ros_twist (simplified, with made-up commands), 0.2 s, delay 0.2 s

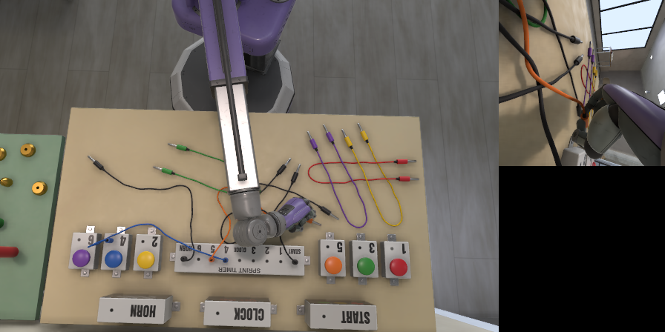R 566 506 35, 4 69 -72, -100 6 0, 0, tips 18 36 104, 19 58 104, 7 32 77, -8 29 69, -16 30 60. Base. Camera 718 388 1120, -21 -9 -97, -38 92 0

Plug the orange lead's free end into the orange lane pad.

twist: {linear: {x: -0.002, y: -0.003, z: -0.021}, angular: {x: 0.00, y: 0.00, z: 0.00}}
gripper: {position: 0.000}
thumb: {thumb_x: 0.000, thumb_y: 0.000, thumb_z: 0.000}
index: {index_x: 0.000, index_y: 0.000, index_z: 0.000}
middle: {middle_x: 0.000, middle_y: 0.000, middle_z: 0.000}
ring: {ring_x: 0.000, ring_y: 0.000, ring_z: 0.000}
little: {little_x: 0.000, little_y: 0.000, little_z: 0.000}
cmd_vel: {linear: {x: 0.000, y: 0.000}, angular: {z: 0.00}}
